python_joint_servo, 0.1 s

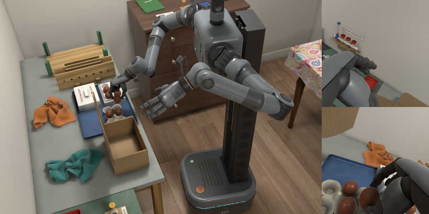R joints 38 51 -70 115 5 -68 99, 564 -84 122, 19 16 -97, 97 -19 16, 21, tips 16 19 124, 26 70 125, 6 44 65, -13 41 58. L joints -48 63 76 132 -99 60 -96, 418 395 486, 68 -45 -57, -56 -83 -1, 96, tips 17 13 122, 29 -106 123, 6 -107 125, -18 -107 121. Torso joints 765. Base. Camera 496 1480 1456, -8 -73 -68, -98 16 -6
right.servo_j([0.663, 0.889, -1.214, 2.001, 0.085, -1.179, 1.728])
right.gripper.move(0.021)
right.move_thumb(0.016, 0.019, 0.124)
right.move_index(0.026, 0.070, 0.125)
right.move_middle(0.006, 0.044, 0.065)
right.move_ring(-0.013, 0.041, 0.058)
left.servo_j([-0.835, 1.105, 1.325, 2.297, -1.725, 1.044, -1.669])
left.gripper.move(0.096)
left.move_thumb(0.017, 0.013, 0.122)
left.move_index(0.029, -0.106, 0.123)
left.move_middle(0.006, -0.107, 0.125)
left.move_ring(-0.018, -0.107, 0.121)
torso.move(0.765)
base.move(0.000, 0.000, 0.000)

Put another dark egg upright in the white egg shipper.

right.servo_j([0.611, 0.971, -1.168, 2.036, 0.085, -1.220, 1.796])
right.gripper.move(0.006)
right.move_thumb(0.019, 0.029, 0.122)
right.move_index(0.025, 0.059, 0.123)
right.move_middle(0.006, 0.045, 0.063)
right.move_ring(-0.013, 0.042, 0.057)
